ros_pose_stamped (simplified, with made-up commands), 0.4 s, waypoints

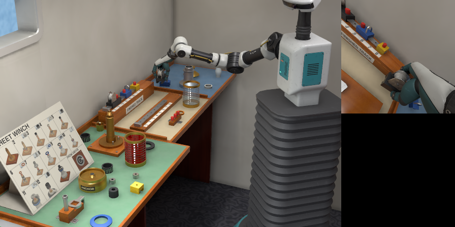R 501 -611 112, 0 0 -100, 86 -51 0, 32, tips 16 22 124, 24 70 126, 6 69 125, -10 43 56, -22 42 51. Base. Camera 1133 1964 1113, -23 -88 -42, -97 26 0
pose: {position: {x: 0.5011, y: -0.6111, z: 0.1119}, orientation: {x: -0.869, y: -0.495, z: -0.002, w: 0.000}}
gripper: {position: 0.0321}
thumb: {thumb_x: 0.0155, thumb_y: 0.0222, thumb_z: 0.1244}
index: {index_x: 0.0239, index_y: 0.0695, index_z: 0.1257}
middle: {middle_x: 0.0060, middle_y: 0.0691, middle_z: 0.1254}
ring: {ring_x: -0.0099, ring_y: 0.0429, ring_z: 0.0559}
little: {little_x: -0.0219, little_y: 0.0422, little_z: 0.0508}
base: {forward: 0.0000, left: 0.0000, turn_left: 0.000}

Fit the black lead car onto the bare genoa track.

pose: {position: {x: 0.5000, y: -0.6113, z: 0.1132}, orientation: {x: -0.869, y: -0.495, z: -0.001, w: -0.001}}
gripper: {position: 0.0171}
thumb: {thumb_x: 0.0184, thumb_y: 0.0507, thumb_z: 0.1154}
index: {index_x: 0.0219, index_y: 0.0539, index_z: 0.1211}
middle: {middle_x: 0.0057, middle_y: 0.0561, middle_z: 0.1205}
ring: {ring_x: -0.0101, ring_y: 0.0432, ring_z: 0.0558}
little: {little_x: -0.0214, little_y: 0.0417, little_z: 0.0511}
base: {forward: -0.0395, left: 0.0493, turn_left: 0.119}
